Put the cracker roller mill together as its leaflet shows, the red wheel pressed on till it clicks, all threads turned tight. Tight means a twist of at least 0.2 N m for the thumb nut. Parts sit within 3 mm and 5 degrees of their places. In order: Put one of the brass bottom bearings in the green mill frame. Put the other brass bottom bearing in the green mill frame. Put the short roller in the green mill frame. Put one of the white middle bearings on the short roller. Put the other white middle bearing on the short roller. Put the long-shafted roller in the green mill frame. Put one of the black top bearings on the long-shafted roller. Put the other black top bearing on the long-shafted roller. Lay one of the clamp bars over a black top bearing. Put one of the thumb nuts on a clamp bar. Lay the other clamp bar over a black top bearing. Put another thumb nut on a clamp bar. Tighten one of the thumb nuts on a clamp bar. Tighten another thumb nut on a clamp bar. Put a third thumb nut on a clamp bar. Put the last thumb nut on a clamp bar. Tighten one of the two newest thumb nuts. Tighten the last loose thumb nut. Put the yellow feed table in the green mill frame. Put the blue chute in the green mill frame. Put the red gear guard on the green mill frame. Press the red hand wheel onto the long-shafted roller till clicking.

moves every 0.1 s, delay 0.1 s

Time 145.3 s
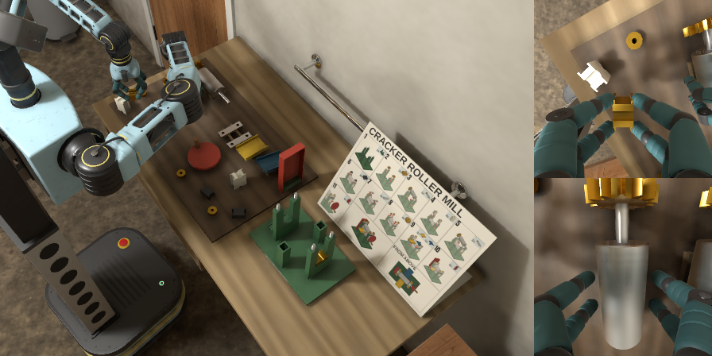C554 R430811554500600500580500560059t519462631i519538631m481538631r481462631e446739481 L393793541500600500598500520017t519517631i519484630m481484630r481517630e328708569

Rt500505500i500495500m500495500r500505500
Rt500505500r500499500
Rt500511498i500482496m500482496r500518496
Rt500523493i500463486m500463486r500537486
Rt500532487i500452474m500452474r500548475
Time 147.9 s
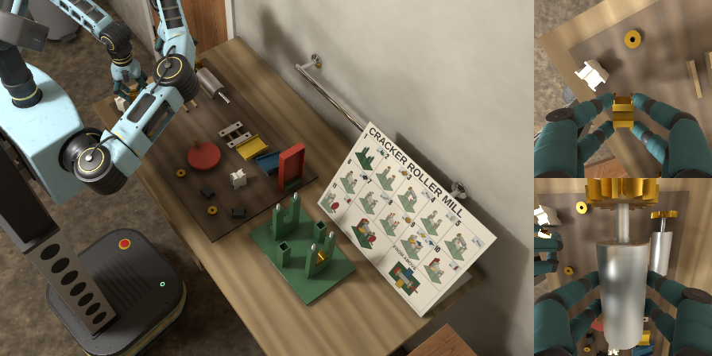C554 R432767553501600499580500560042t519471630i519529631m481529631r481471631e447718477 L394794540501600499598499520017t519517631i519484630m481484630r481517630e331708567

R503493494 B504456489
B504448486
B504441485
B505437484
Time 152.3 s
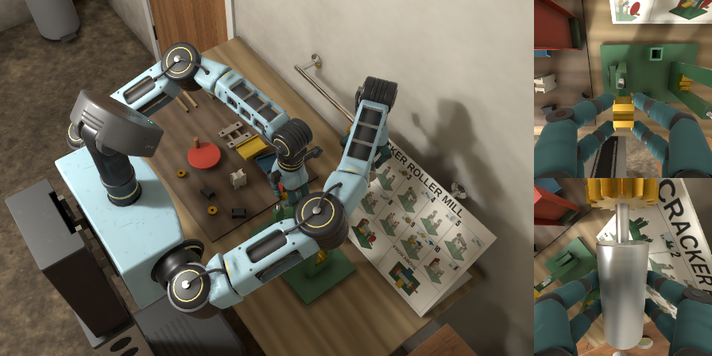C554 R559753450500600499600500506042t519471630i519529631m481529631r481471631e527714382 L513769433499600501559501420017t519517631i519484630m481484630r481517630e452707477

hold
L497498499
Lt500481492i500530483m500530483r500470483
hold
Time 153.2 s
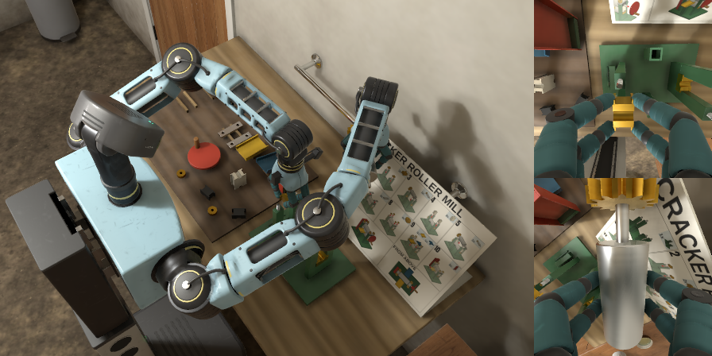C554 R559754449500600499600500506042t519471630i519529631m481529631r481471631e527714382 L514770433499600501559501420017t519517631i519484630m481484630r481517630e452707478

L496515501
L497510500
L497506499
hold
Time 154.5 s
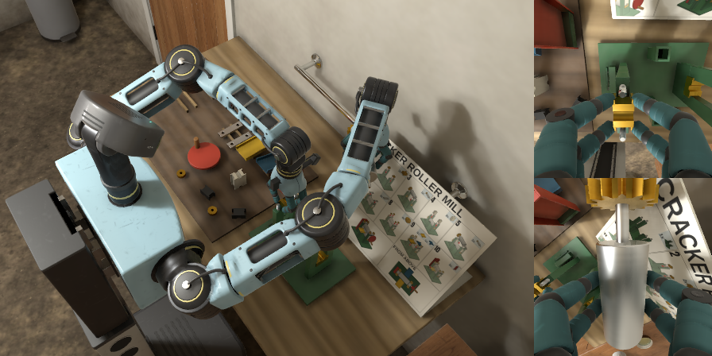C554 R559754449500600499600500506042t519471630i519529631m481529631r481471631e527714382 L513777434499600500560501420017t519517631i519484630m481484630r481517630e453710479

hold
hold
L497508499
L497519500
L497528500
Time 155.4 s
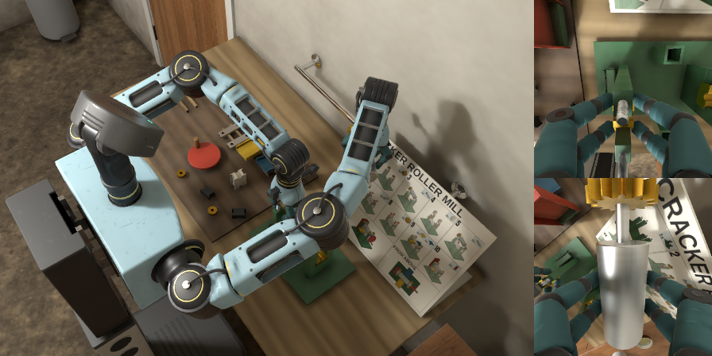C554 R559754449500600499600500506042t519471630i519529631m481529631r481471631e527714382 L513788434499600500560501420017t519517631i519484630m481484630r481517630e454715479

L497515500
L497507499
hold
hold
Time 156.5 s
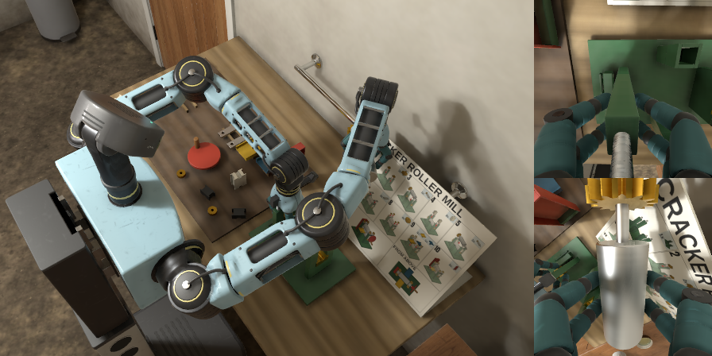C554 R559754449500600499600500506042t519471630i519529631m481529631r481471631e527714382 L513796434499600500560501420022t519519631i519481630m481482630r481520631e456718479

Lr500504500
Lt500502500
hold
hold
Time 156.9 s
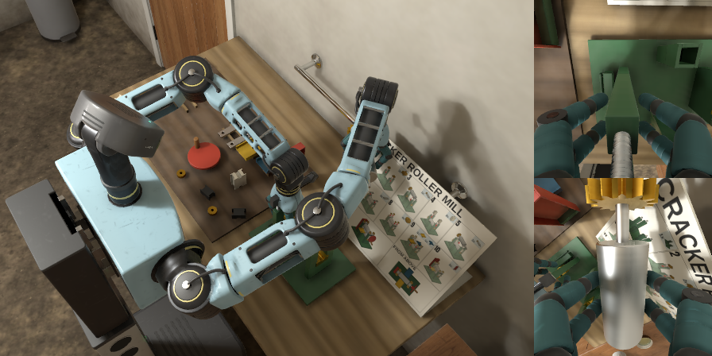C554 R559754449500600499600500506042t519471630i519529631m481529631r481471631e527714382 L513795434499600500560501420033t519525631i519475630m481476630r481525631e456718479

L497497500i500500501m500499501
L497487500e498493499
L497475500
L497458500
L497446500
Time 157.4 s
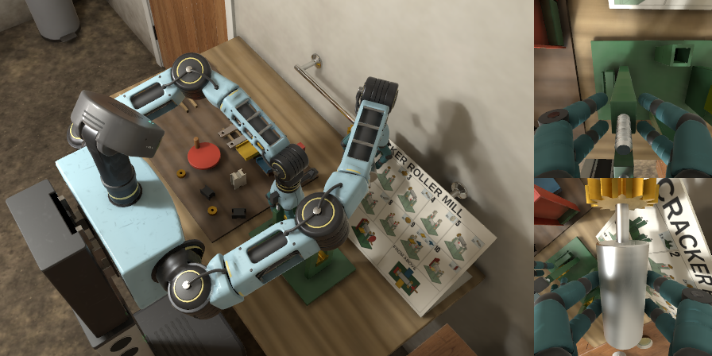C554 R559754449500600499600500506042t519471630i519529631m481529631r481471631e527715382 L513790434499600500560501420033t519525631i519475631m481475631r481525631e455716479

L497440502500499500500
L497443506500498500500
L497455515500496500500
R495492498501499500500 L496468526500494500500
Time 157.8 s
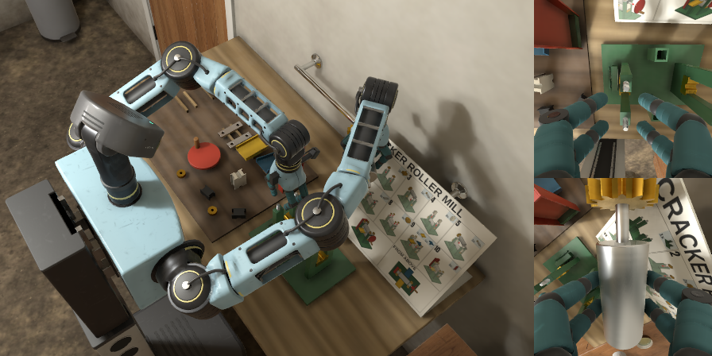C554 R559754449500600499600500506042t519471630i519529631m481529631r481471631e527715382 L513770435500600500561500421033t519525631i519475631m481475631r481525631e451708480

R487490491501495500500 L495482542500490500500
R476487483501490500500 L494491556500486500500
R461486471501483500500 L493498566500483500500e478501530
R450488461501478500500 L492501571501482500500
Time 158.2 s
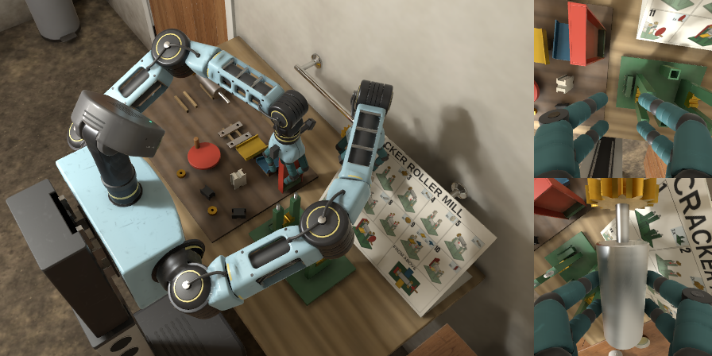C554 R555753446500600499599500514042t519471630i519529631m481529631r481471631e529714377 L511764451500600499571500430033t519525631i519475631m481475631r481525631e445705487

R444496455501475501500e509501443 L492505569501483500500
R443504453501474501500e506506446 L493507563501485500500
R447516457501475502500e503511452 L495510549501488500500
R452525462500478502500e502516460 L496512535501491500500
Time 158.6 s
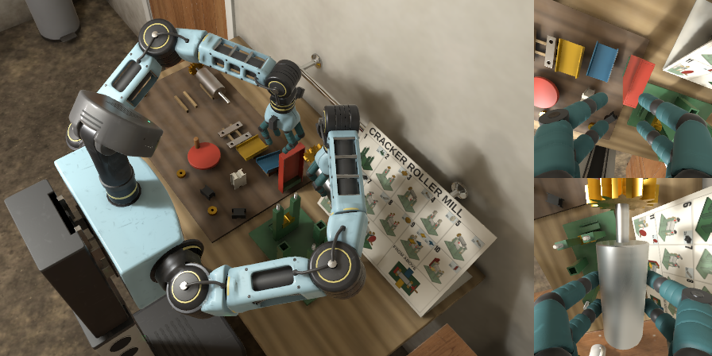C554 R537754430501600501590498543042t519471630i519529631m481529631r481471631e533714357 L509766475500600499584500446033t519525631i519475631m481475631r481525631e436706497

R463527471500483502500e501516471 L497508520
R474523480500488502500e500511480 L498503509
R485512489e500506490
Re500502497
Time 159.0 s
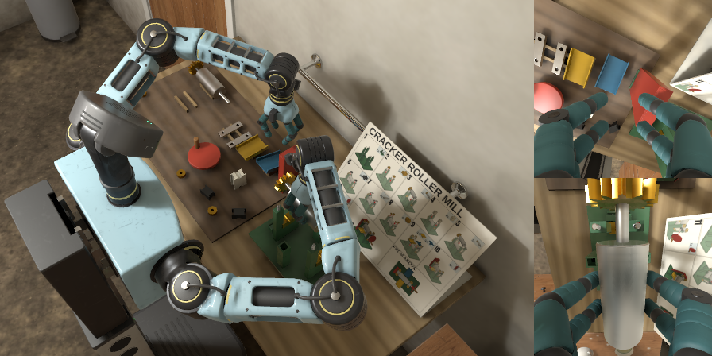C554 R525765419500600501580499561042t519471630i519529631m481529631r481471631e534720344 L508769482500600500587500451033t519525631i519475631m481475631r481525631e433708500

L497499499500500500500
hold
hold
R497505500 L498499500
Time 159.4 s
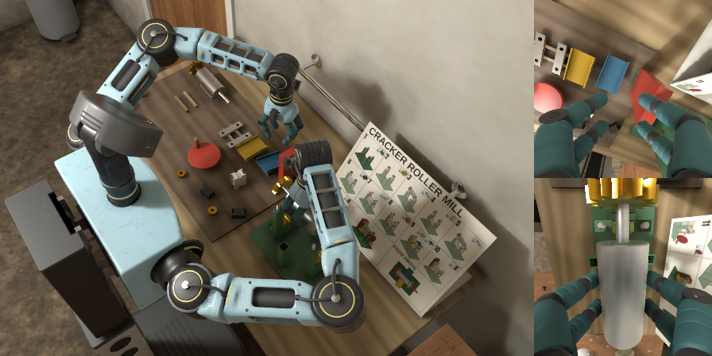C554 R524766419499600501579500561042t519471630i519529631m481529631r481471631e534720343 L508769482499600500587501451033t519525631i519475631m481475631r481525631e433708500

R496516501
R497525501
R497527501
R497526500
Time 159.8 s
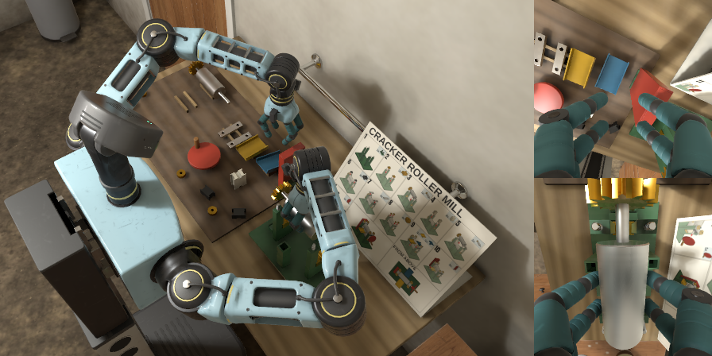C554 R524774419499600501579500561042t519471630i519529631m481529631r481471631e534723343 L508769482499600500587501451033t519525631i519475631m481475631r481525631e433708500

R497524499e501508500
R497522499e501508500
R498520500e501507500
R498514500e501506501
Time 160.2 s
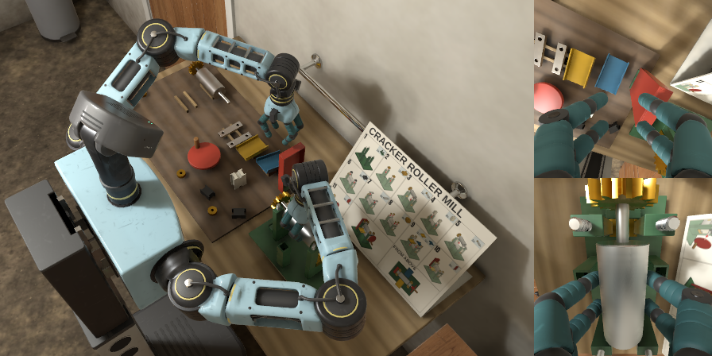C554 R524786419499600501579500561042t519471630i519529631m481529631r481471631e535727343 L508769482499600500587501451033t519525631i519475631m481475631r481525631e433708500

R498507500e501505500
R498502500e500501501
R497500499e500501500
R498498499
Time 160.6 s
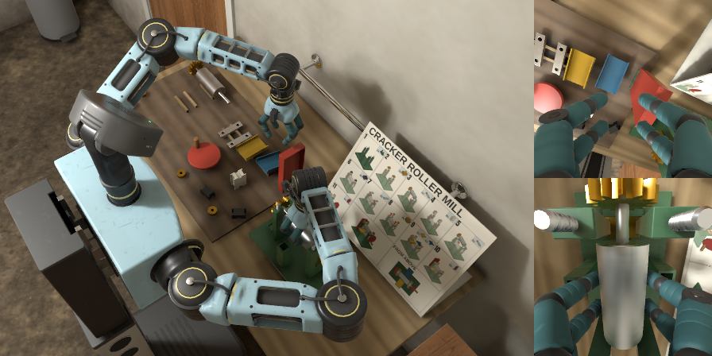C554 R524791419499600501579500561042t519471630i519529631m481529631r481471631e535729343 L508769482499600500587501451033t519525631i519475631m481475631r481525631e434708500

R498495500
hold
hold
hold
R498502500 L487496505500497500500
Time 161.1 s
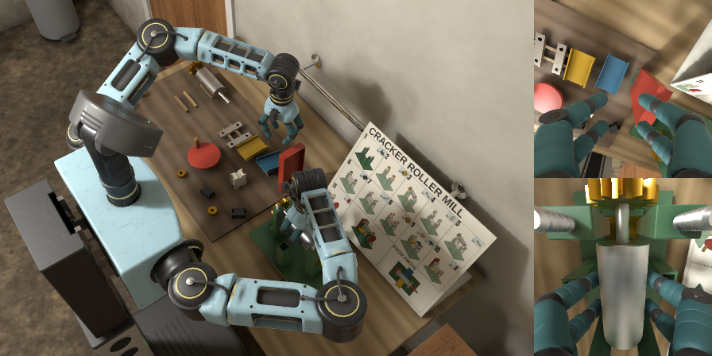C554 R524792419499600501579500561042t519471630i519529631m481529631r481471631e535730344 L508769482499600500587501451033t519525631i519475631m481475631r481525631e433708500

R499510500 L476493511500493500500
R499513500 L460492520500488500500
R498509501 L448494527500484500500
R497502500 L437497532500480500500
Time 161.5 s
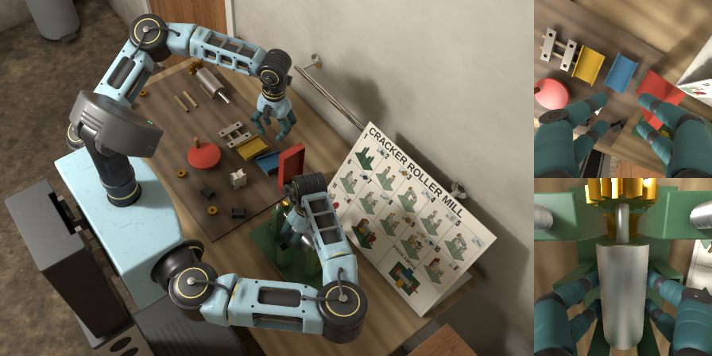C554 R524797419499600501579500561042t519471630i519529631m481529631r481471631e535732344 L502767485499600500591501458033t519525631i519475631m481475631r481525631e427707503

L431502535500478500500
L429508536500478501500e432511518
L430513537500478501500
L431515536500478501500
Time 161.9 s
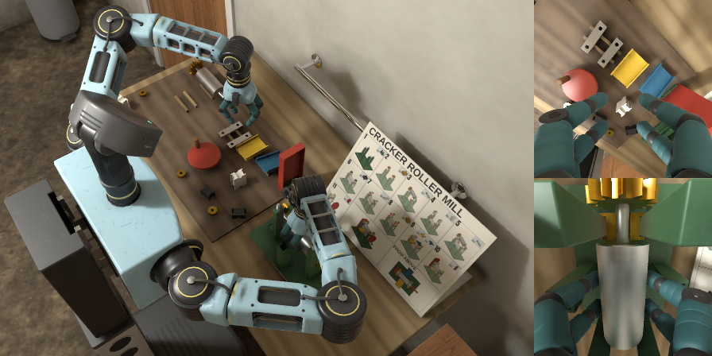C554 R524799420499600501579500561042t519471630i519529631m481529631r481471631e536733344 L479768497501600500598499482033t519525631i519475631m481475631r481525631e402709512

L431516537500478501500
L431516538500478502500
L432517538500478502500
L432517538500478502500
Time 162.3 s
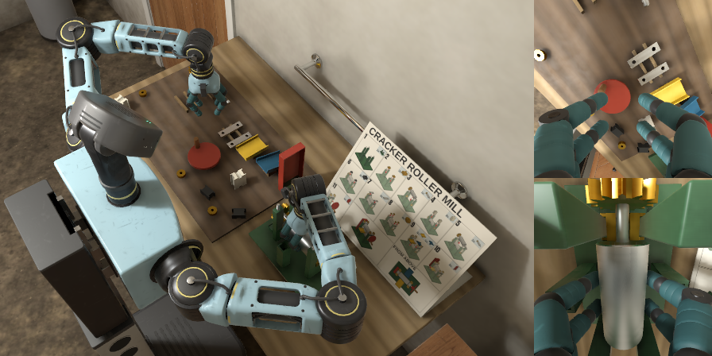C554 R524799420499600501579500561042t519471630i519529631m481529631r481471631e536733344 L454774510501600500600499509033t519525631i519475631m481475631r481525631e376721512

L432517537500478501500
L431517535501478501500
L429517533501478502500e459538467
L428518532501477502500e464527465
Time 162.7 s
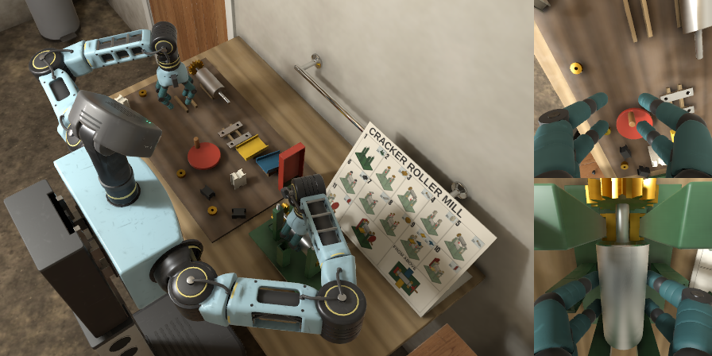C554 R524799420499600501579500561042t519471630i519529631m481529631r481471631e536733344 L430780523502600499593498536033t519525631i519475631m481475631r481525631e356740503

L428517532500477502500e468513466
L429518533501478502500e472506468
Re500497501 L431520533501478502500e478504472
L436525531501480502500e484505477
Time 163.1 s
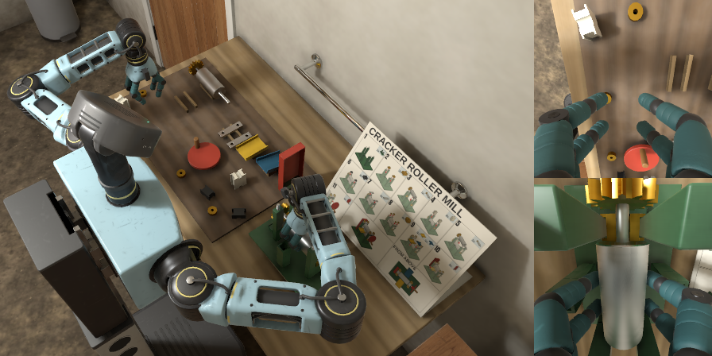C554 R524799420499600501579500561042t519471630i519529631m481529631r481471631e536733344 L405786534501600499580499560033t519525631i519475631m481475631r481525631e343748490

L444528527501482501500e489506482
L456527521501487501500
L469521514501491501500
L482512508501495501500
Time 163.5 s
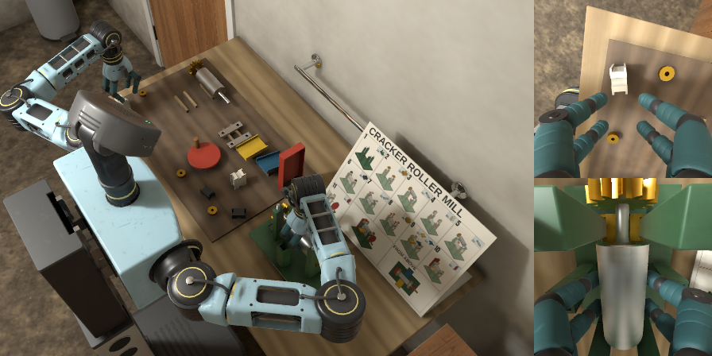C554 R524799420499600501579500561042t519471630i519529631m481529631r481471631e536732344 L384796544501600499564500577033t519525631i519475631m481475631r481525631e339750483

L491505502
hold
hold
hold
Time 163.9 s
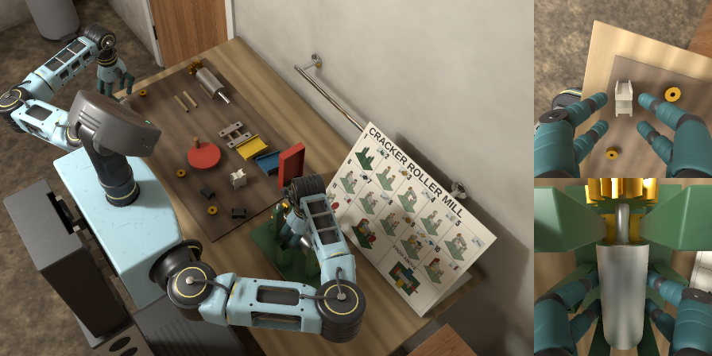C554 R524799420499600501579500561042t519471630i519529631m481529631r481471631e536732344 L380799546500600499561500579033t519525631i519475631m481475631r481525631e338750482

hold
hold
L500500499
L501500499
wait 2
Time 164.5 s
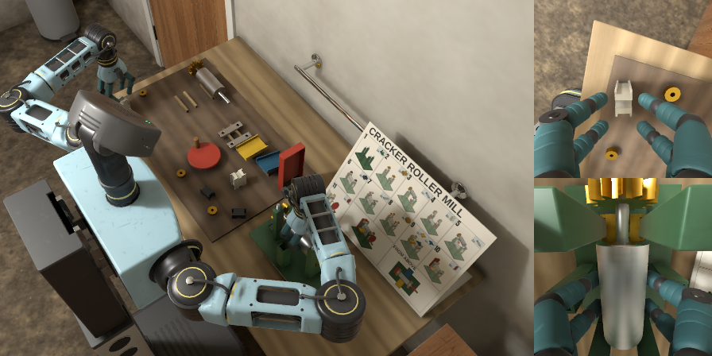C554 R524799420499600501579500561042t519471630i519529631m481529631r481471631e536732344 L380799546500600500561500579033t519525631i519475631m481475631r481525631e338750482

hold
R498499499t500523492i500464485m500464485r500535485 L498509498501499500500
Rt500508498i500487497m500487497r500513497 L498519498501498500500
Rt500499500i500501500m500501500r500499500 L498523499e501504500
R499496499t500497500i500503500m500503500r500497500 L499520499
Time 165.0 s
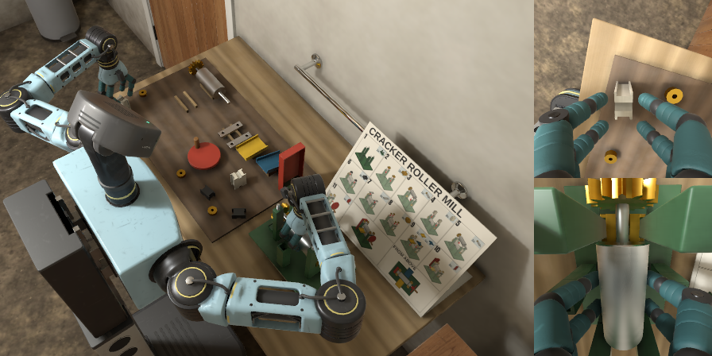C554 R524799420499600501579500561043t519470630i519530631m481530631r481470631e536732344 L380803546500600500560500580033t519525631i519475631m481475631r481525631e338750481

R500486499t500495500i500504500m500504500r500495500 L500512499
R500475498
R499469498t500498500i500503500m500503500
R500469498t500499500r500498500
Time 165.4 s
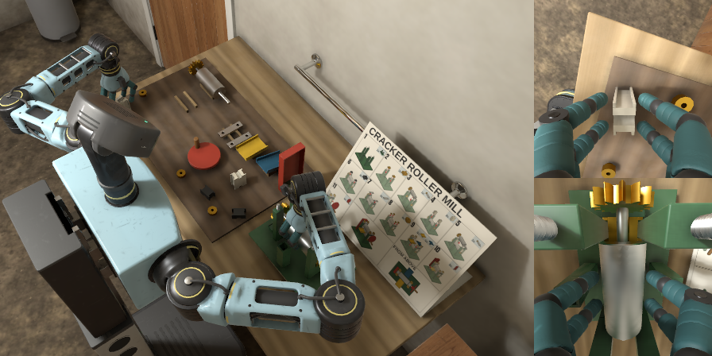C554 R523794420499600501579500561052t519466630i519534631m481534631r481466631e535731344 L380808546500600500560500580033t519525631i519475631m481475631r481525631e338751481

R500479498t500499501e499490500
hold
hold
hold
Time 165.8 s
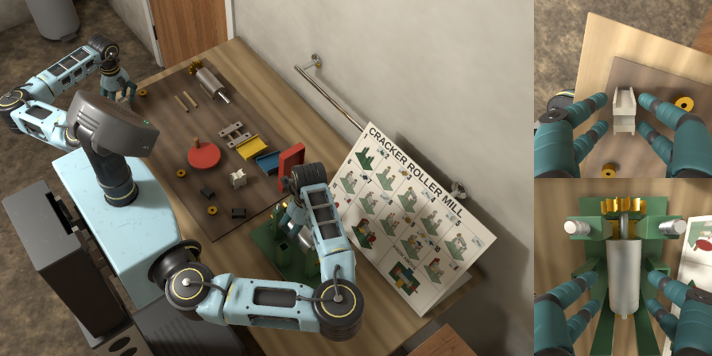C554 R523786420499600501579500561055t519464631i519536631m481536631r481465631e535728343 L380808546500600500560500580033t519525631i519475631m481475631r481525631e338751481

hold
R500500499500499500500
L500498499
hold
hold
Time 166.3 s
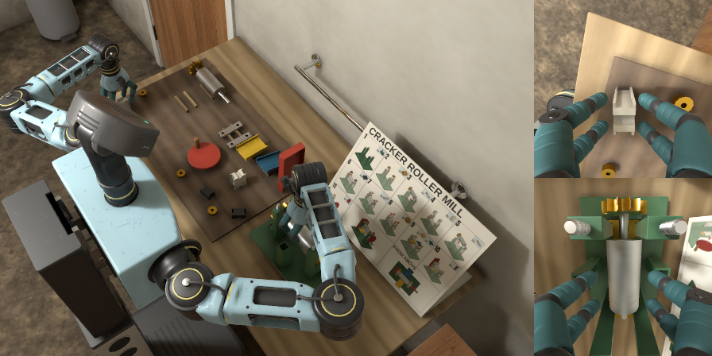C554 R523786420499600501579500562055t519464631i519536631m481536631r481465631e535728343 L380808546500600500560500580033t519525631i519475631m481475631r481525631e338751481

hold
R498488500500502500500t500511500i500489500m500489500r500511500 Lt500496501i500506500m500506500r500496501
R496476502500504500500t500508499i500488499m500488499r500512499
R493462507500507500500t500503500i500496500m500496500r500504500 Lt500495500i500506500m500506500r500496500
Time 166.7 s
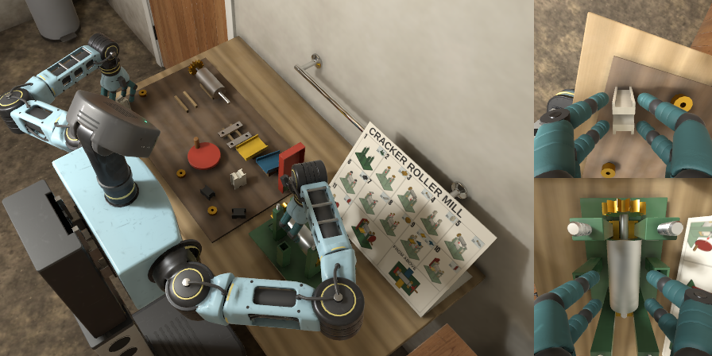C554 R523784420499600501579500561045t519470631i519531631m481531631r481469631e535727344 L380808546500600500560500580028t519523631i519478631m481477631r481523631e338751481

R489455512501511500500t500504500i500496500m500496500r500504500 Lt500495500i500504500m500505500r500495500
R484458519501516501500t500513497i500482495m500482495r500517496 Lt500491497i500512496m500512496r500488496
R478467526501523502500t500504500i500497500m500497500r500503500e498479529 Lt500483493i500525489m500524489r500475490
R470480537501532503500t500510498i500485496m500485496r500515496 Lt500481491i500530484m500528485r500472486
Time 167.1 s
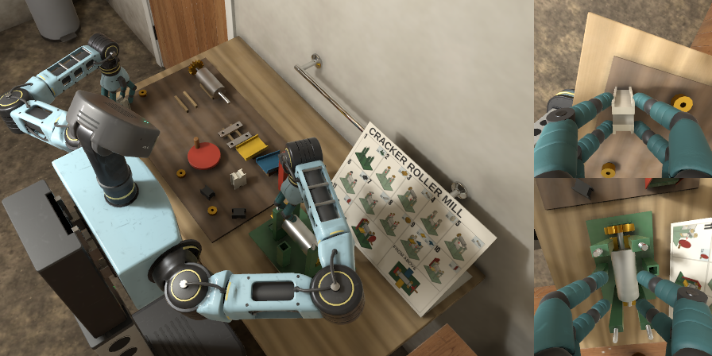C554 R519769425499600502588500548024t519479630i519519629m481519629r481481629e535722348 L380808546500600500560500580019t519518631i519483631m481483631r481518631e338751481

R462492546502540503500t500496502i500507502m500507502r500494502 L500497499t500484493i500526487m500525488r500476489
R458505551502544503500 L500488499t500486494i500524488m500523489r500478489
R458517552502545504500t500494501 L500477498i500524489r500478490
R459529550502543504500r500495501e487501554 L500470498i500525488
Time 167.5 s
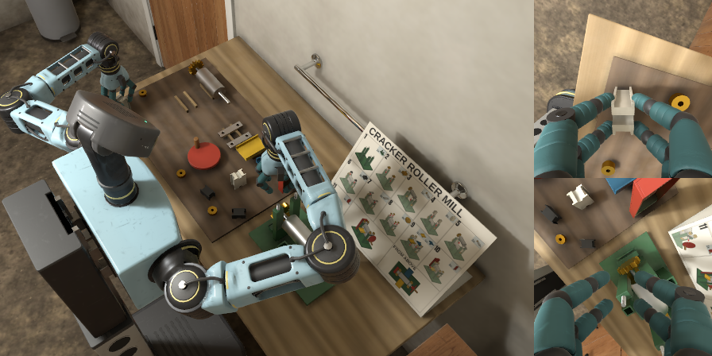C554 R505767442497600504600503500029t519477631i519522631m481522630r481479630e533716365 L380806546500600501560499580017t519517630i519483631m481484631r481517630e338750481

R461539547502541504500e485507552 L500470498t500484493i500526487m500524488r500476489
R462545545502540504500e482511551 L500480498m500525488
R463547544502539504500 Lr500476488
R466546541502536504500 L500497499i500527486m500526487r500475488
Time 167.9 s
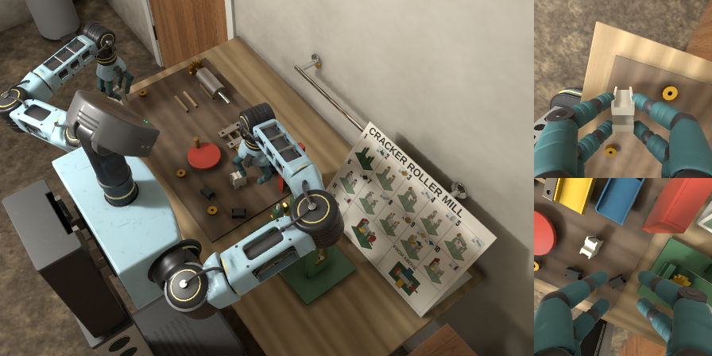C554 R490781459495600506587507451033t519476631i519524631m481524631r481476631e526717384 L380797546500600501560499580017t519517630i519483631m481484631r481517630e338749482

R470543536502531504500
R477537527502524503500
R484529518502517502500
R492517509502509501500
